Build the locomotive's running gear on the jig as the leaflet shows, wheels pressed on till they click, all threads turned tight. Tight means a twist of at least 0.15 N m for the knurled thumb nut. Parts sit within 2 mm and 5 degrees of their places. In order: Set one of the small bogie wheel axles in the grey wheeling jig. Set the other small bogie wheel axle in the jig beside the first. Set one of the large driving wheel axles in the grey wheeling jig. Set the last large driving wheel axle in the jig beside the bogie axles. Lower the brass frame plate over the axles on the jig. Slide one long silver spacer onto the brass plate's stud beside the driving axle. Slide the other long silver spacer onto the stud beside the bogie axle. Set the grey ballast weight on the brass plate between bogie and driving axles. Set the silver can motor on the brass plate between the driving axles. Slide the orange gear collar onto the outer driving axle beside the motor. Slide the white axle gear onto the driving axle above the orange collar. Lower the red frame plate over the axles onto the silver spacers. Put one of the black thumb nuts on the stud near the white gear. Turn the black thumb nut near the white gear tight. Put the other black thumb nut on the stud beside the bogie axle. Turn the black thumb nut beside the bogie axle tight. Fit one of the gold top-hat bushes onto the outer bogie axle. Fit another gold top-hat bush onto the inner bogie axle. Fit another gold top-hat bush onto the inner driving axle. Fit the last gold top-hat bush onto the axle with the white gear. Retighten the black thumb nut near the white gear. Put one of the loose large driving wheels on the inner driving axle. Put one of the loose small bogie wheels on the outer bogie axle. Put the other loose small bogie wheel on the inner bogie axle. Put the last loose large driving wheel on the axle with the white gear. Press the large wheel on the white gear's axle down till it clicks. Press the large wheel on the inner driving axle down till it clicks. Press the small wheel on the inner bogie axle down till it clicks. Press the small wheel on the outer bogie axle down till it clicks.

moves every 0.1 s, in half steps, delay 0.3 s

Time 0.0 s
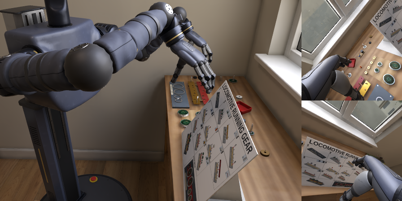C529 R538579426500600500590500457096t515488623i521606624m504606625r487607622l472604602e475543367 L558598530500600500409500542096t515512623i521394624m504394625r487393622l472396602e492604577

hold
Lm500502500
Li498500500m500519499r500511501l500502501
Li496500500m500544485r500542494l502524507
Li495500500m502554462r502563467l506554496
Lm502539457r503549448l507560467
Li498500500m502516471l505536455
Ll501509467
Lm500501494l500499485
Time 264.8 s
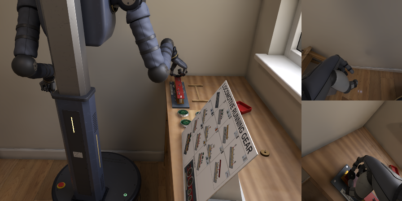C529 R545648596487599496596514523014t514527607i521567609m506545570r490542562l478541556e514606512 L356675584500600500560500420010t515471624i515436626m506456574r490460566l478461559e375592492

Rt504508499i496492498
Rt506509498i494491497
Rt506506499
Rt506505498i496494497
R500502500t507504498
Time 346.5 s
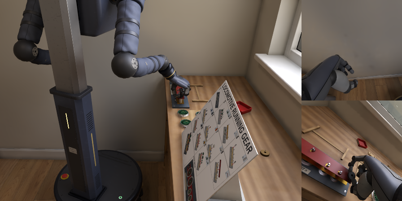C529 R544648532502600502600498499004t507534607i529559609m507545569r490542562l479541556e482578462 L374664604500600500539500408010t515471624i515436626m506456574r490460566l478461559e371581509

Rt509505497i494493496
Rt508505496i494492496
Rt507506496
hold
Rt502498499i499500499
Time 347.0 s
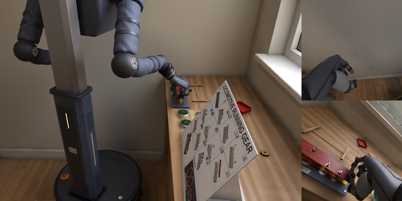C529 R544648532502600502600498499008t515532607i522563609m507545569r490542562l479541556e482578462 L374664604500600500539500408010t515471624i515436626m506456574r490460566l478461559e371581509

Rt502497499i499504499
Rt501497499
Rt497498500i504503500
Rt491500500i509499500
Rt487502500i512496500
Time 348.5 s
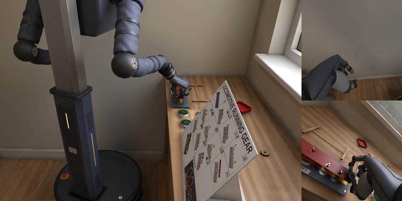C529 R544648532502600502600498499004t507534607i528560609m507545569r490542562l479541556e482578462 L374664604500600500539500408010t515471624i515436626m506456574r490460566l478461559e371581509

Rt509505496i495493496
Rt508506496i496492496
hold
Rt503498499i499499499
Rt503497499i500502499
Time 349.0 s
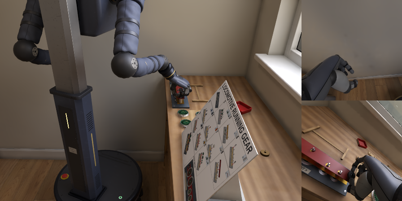C529 R544648532502600502600498499008t515532607i520564609m507545569r490542562l479541556e482578462 L374664604500600500539500408010t515471624i515436626m506456574r490460566l478461559e371581509

Rt502497500i500504500
Rt498498500i501503500
Rt492499500i506501500
Rt488501500i511497500
Rt487503500i511495500
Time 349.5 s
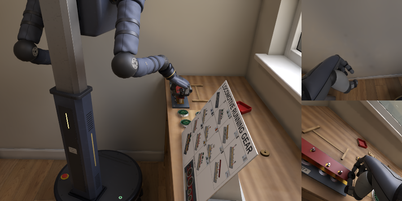C529 R544648532502600502600498499013t520528606i518567608m507545569r490542562l479541556e482578462 L374664604500600500539500408010t515471624i515436626m506456574r490460566l478461559e371581509

Rt492504500i506495500
Rt499507499i500493498
Rt505509498i496491497
Rt507509498i495491497
Rt507505499i496494498
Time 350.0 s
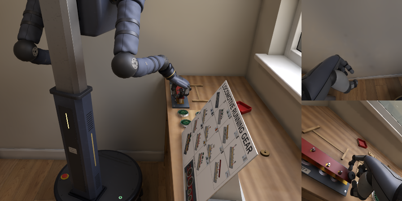C529 R544648532502600502600498499008t504531606i530562608m507545569r490542562l479541556e482578462 L374664604500600500539500408010t515471624i515436626m506456574r490460566l478461559e371581509

Ri495494497
Rt508505498
Rt508505497i494495496
Rt509505497i494494496
Rt509505496i494493496
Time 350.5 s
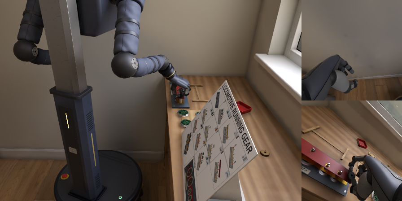C529 R544648532502600502600498499004t508533607i528560609m507545569r490542562l479541556e482578462 L374664604500600500539500408010t515471624i515436626m506456574r490460566l478461559e371581509

Rt508505496i495492496
Rt508506496
hold
Rt503498499i499501499
Rt502497499i499504499
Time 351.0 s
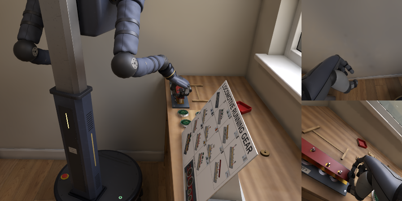C529 R544648532502600502600498499008t515531607i519564609m507545569r490542562l479541556e482578462 L374664604500600500539500408010t515471624i515436626m506456574r490460566l478461559e371581509

R500502502t500497500i500504500
Rt495498500i504502500
Rt489500500i510498500
Rt487502500i513495500
Rt490504500i508495500
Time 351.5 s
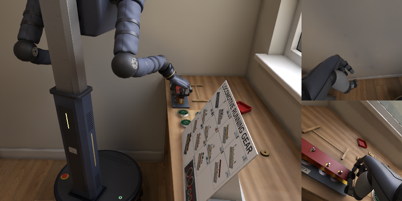C529 R544648532502600502600498499014t519527606i518568608m507545569r490542562l479541556e482578462 L374664604500600500539500408010t515471624i515436626m506456574r490460566l478461559e371581509

Rt497506500i502494499
Rt503508499i497492498
Rt506509498i495491497
Rt506506498
Rt506505498i495494497
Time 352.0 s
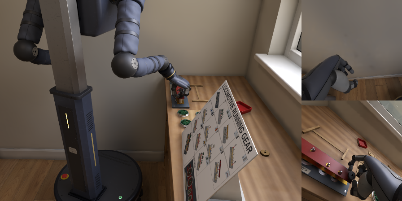C529 R544648532502600502600498499006t505532607i530561608m507545569r490542562l479541556e482578462 L374664604500600500539500408010t515471624i515436626m506456574r490460566l478461559e371581509

Rt507505498
Rt508505497i494494496
Rt509505497i494494496
Rt509505497i494494496
Rt508505496i495492496
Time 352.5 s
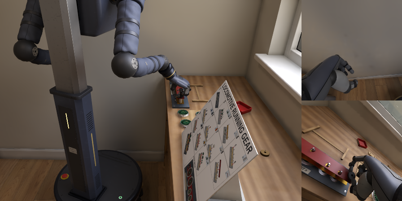C529 R544648532502600502600498499005t508533607i527560609m507545569r490542562l479541556e482578462 L374664604500600500539500408010t515471624i515436626m506456574r490460566l478461559e371581509

Rt507506496
Rt506506496i498491496
Rt503498499i498499499
Rt503497499i499503499
Rt502497499i500504499
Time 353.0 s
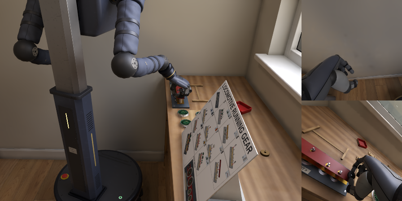C529 R544648532502600502600498499009t517531607i519564609m507545569r490542562l479541556e482578462 L374664604500600500539500408010t515471624i515436626m506456574r490460566l478461559e371581509

Rt497498500i502502500
Rt491500500i508500500
Rt487502500i512497500
Rt488503500i511495500
Rt494504500i505494499
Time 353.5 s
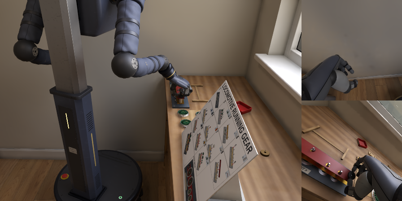C529 R544648532502600502600498499014t517527606i519567609m507545569r490542562l479541556e482578462 L374664604500600500539500408010t515471624i515436626m506456574r490460566l478461559e371581509

Rt501507499i499493498
Rt506509498i495491497
Rt507507499i495492498
hold
Rt507505498i495494497
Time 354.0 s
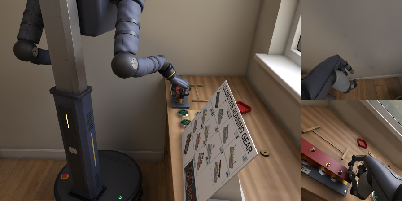C529 R544648532502600502600498499004t506533606i530560608m507545569r490542562l479541556e482578462 L374664604500600500539500408010t515471624i515436626m506456574r490460566l478461559e371581509

Rt507505497i494494496
Rt508505497i494495496
Rt509505497i494494496
Rt509505497i495493496
Rt508506496i495492496
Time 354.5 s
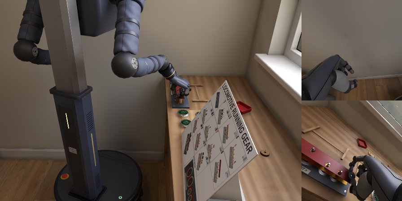C529 R544648532502600502600498499005t509533607i526561609m507545569r490542562l479541556e482578462 L374664604500600500539500408010t515471624i515436626m506456574r490460566l478461559e371581509

Rt507506496
Rt504498499i498499499
Rt502498499i500501499
Rt502497499i500503499
Rt499498500i501503500
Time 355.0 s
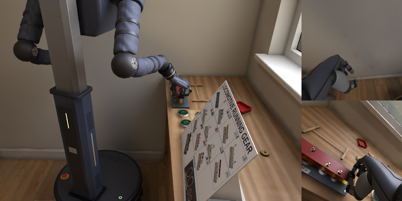C529 R544648532502600502600498499009t518530607i517564609m507545569r490542562l479541556e482578462 L374664604500600500539500408010t515471624i515436626m506456574r490460566l478461559e371581509

Rt494499500i506501500
Rt488501500i510498500
Rt487503500i512496500
Rt491504500i507495500
Rt498506500i501494499
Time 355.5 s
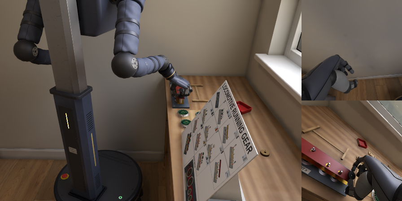C529 R544648532502600502600498499014t515527606i522567609m507545569r490542562l479541556e482578462 L374664604500600500539500408010t515471624i515436626m506456574r490460566l478461559e371581509

Rt504508499i496491498
Rt507509498i495491497
Rt507506498
Rt507505498i495494497
Rt507505497i494494496
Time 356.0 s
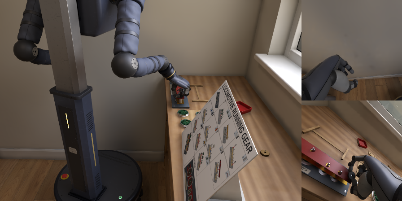C529 R544648532502600502600498499003t506534607i529559608m507545569r490542562l479541556e482578462 L374664604500600500539500408010t515471624i515436626m506456574r490460566l478461559e371581509

Rt508505497i494494496
Rt509505497i495494496
Rt509505497i495493496
Rt509505496i495492495
Ri496492496
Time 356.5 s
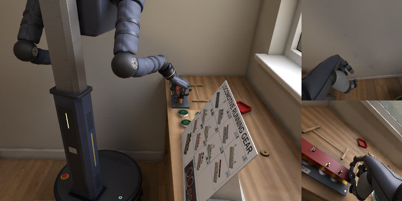C529 R544648532502600502600498499006t510533607i525562609m507545569r490542562l479541556e482578462 L374664604500600500539500408010t515471624i515436626m506456574r490460566l478461559e371581509

Rt506507496
Rt503498499i499500499
R500502502t502497499i499503499
Rt501497499
Rt496498500i503502500
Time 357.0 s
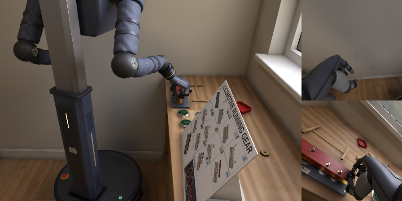C529 R544648532502600502600498499009t518530607i518564609m507545569r490542562l479541556e482578462 L374664604500600500539500408010t515471624i515436626m506456574r490460566l478461559e371581509

Rt491500501i509499500
Rt487502501i512496500
Rt488503500i509495500
Rt495505499i503495499
Rt502508499i498493498
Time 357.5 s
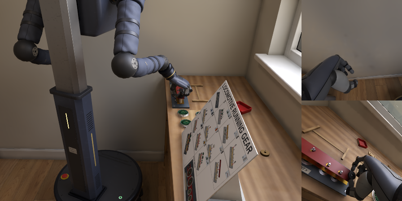C529 R544648532502600502600498499013t513527607i524567609m507545569r490542562l479541556e482578462 L374664604500600500539500408010t515471624i515436626m506456574r490460566l478461559e371581509

Rt506510498i495491497
Rt507506499
Ri496494497
Rt507505498i495494497
Rt507505497
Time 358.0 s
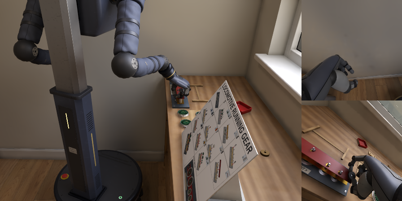C529 R544648532502600502600498499003t506534607i529560608m507545569r490542562l479541556e482578462 L374664604500600500539500408010t515471624i515436626m506456574r490460566l478461559e371581509

Rt508505497i494494496
Rt509505496i494494496
Rt509505496i494493496
Rt508506496
Ri498491496
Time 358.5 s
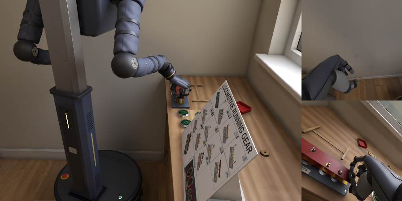C529 R544648532502600502600498499006t511533607i524563609m507545569r490542562l479541556e482578462 L374664604500600500539500408010t515471624i515436626m506456574r490460566l478461559e371581509

Rt503498499i498499499
Rt502497499i499502499
Rt502497499i500503499
Rt499498500i502502500
Rt493499500i507500500
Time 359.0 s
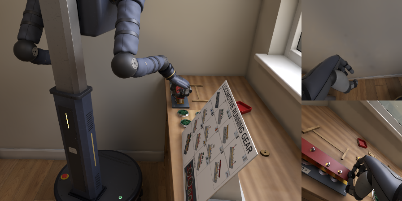C529 R544648532502600502600498499010t518529607i517565609m507545569r490542562l479541556e482578462 L374664604500600500539500408010t515471624i515436626m506456574r490460566l478461559e371581509

Rt488501500i511498500
Rt487503500i511496500
Rt492504500i506495499
Rt500507500i500493499
Rt505509499i495491498
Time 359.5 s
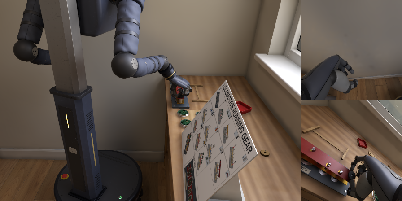C529 R544648532502600502600498499013t510528606i527566608m507545569r490542562l479541556e482578462 L374664604500600500539500408010t515471624i515436626m506456574r490460566l478461559e371581509

Rt506509498i494491497
Rt506506498i495493497
Rt507505498i496494497
Ri495494496
Rt508505497i495494496
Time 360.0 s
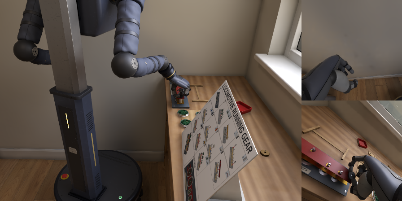C529 R544648532502600502600498499003t506534607i528560609m507545569r490542562l479541556e482578462 L374664604500600500539500408010t515471624i515436626m506456574r490460566l478461559e371581509

Rt509505497i494494496
Rt509505496i494493496
Rt508506496i495492496
Rt507506496
hold
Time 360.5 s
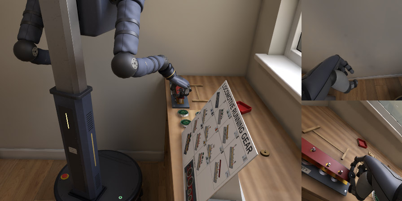C529 R544648532502600502600498499007t513532607i523563609m507545569r490542562l479541556e482578462 L374664604500600500539500408010t515471624i515436626m506456574r490460566l478461559e371581509

Rt503498499i500500499
Rt502497499i499503499
Rt500497500i500504500
Rt495498500i504502500
Rt489501500i510499500
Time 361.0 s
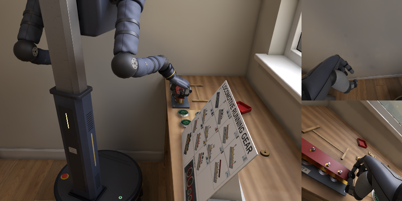C529 R544648532502600502600498499011t519529607i518565609m507545569r490542562l479541556e482578462 L374664604500600500539500408010t515471624i515436626m506456574r490460566l478461559e371581509

Rt486503500i512496500
Rt490504500i508495500
Rt497505500i502494499
Rt503508499i497492498
Rt506509498i495491497
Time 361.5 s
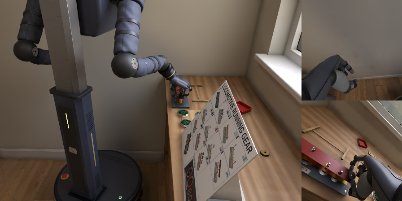C529 R544648532502600502600498499011t507529606i529565609m507545569r490542562l479541556e482578462 L374664604500600500539500408010t515471624i515436626m506456574r490460566l478461559e371581509

Rt507506498
Ri496494497
Rt507505498i495494497
Rt507505497i494494496
Rt509505497i494494496
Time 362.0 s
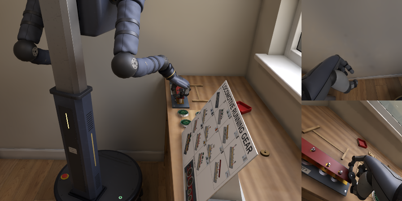C529 R544648532502600502600498499004t507534607i529560609m507545569r490542562l479541556e482578462 L374664604500600500539500408010t515471624i515436626m506456574r490460566l478461559e371581509

Rt509505497i494493496
Rt509505496
Rt508506496i497492496
hold
Rt503498499i498499499
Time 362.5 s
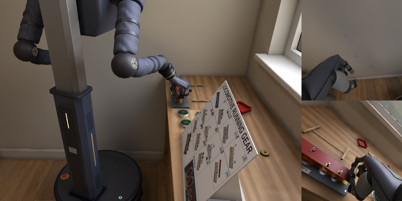C529 R544648532502600502600498499008t514532607i521564609m507545569r490542562l479541556e482578462 L374664604500600500539500408010t515471624i515436626m506456574r490460566l478461559e371581509

Rt502497499i498503499
Rt501497499i499504499
Rt497498500i502503500
Rt492500500i508500500
Rt487502500i512497500
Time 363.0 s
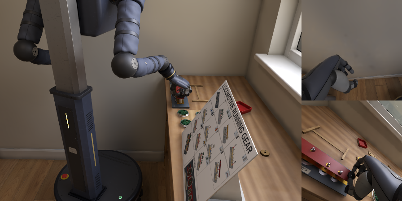C529 R544648532502600502600498499012t519528606i517566609m507545569r490542562l479541556e482578462 L374664604500600500539500408010t515471624i515436626m506456574r490460566l478461559e371581509

Rt488503500i511495500
Rt494504500i505494499
Rt501507499i499492498
Rt506509498i495491497
Rt507507499i495492498
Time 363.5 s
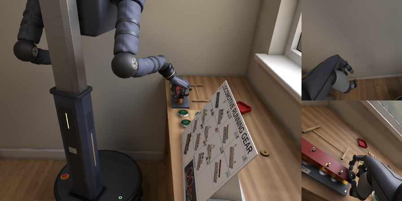C529 R544648532502600502600498499010t505529606i530564609m507545569r490542562l479541556e482578462 L374664604500600500539500408010t515471624i515436626m506456574r490460566l478461559e371581509

Ri495494498
Rt507505498i495494497
Rt508505497i495494496
Rt508505497i495494496
Rt509505497i494494496
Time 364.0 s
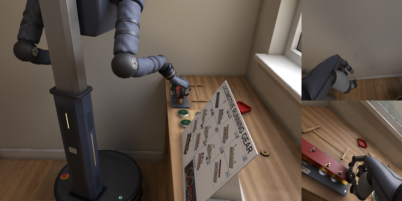C529 R544648532502600502600498499004t507533607i528560609m507545569r490542562l479541556e482578462 L374664604500600500539500408010t515471624i515436626m506456574r490460566l478461559e371581509

Rt509505496i494493496
Rt508506496i495492496
Rt507506496
Rt504498499i499499499
Rt502498499i500501499
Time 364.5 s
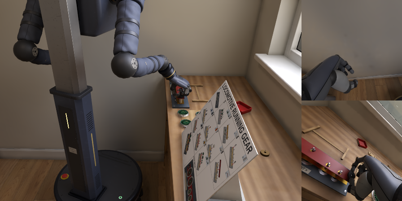C529 R544648532502600502600498499008t515532607i520564609m507545569r490542562l479541556e482578462 L374664604500600500539500408010t515471624i515436626m506456574r490460566l478461559e371581509

Rt502497499i500504499
Rt499498500
Rt494499500i506501500
Rt488501500i510498500
Rt487502500i512495500
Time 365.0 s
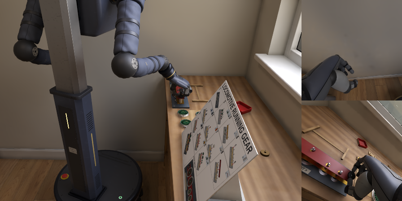C529 R544648532502600502600498499013t520528606i517567608m507545569r490542562l479541556e482578462 L374664604500600500539500408010t515471624i515436626m506456574r490460566l478461559e371581509

Rt491504500i507495500
Rt498506500i501493499
Rt504509499i496491498
Rt506509498i495491497
Rt506506498
